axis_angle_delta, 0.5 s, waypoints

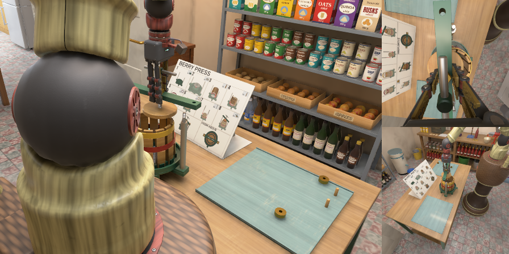R 559 346 280, 0 0 -100, -100 -8 0, 31. Base. Camera -144 -268 678, 72 50 -48, 59 -81 4

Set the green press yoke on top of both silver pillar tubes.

position: -1.1 0.7 0.0; gripper: 0.0
base: 0.0 0.0 0.0
